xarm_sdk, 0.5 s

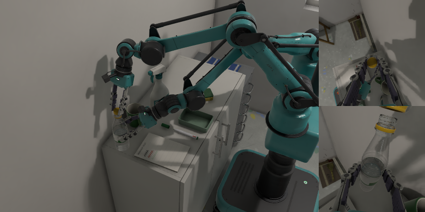R 660 487 900, 67 60 -44, 67 -74 0, 61. L 662 487 1047, 5 37 -93, 99 -14 0, 30. Camera 18 1270 2029, 35 -62 -70, -88 -47 -3
right.set_servo_cartesian([659.8, 486.9, 899.8, -179.9, -64.0, 42.0])
right.set_gripper_position(443)
left.set_servo_cartesian([662.0, 487.0, 1046.7, -180.0, -22.1, 82.0])
left.set_gripper_position(223)

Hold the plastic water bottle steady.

right.set_servo_cartesian([659.7, 487.2, 899.4, -179.8, -64.1, 41.8])
right.set_gripper_position(439)
left.set_servo_cartesian([661.5, 486.9, 1035.6, -180.0, -22.1, 82.0])
left.set_gripper_position(0)
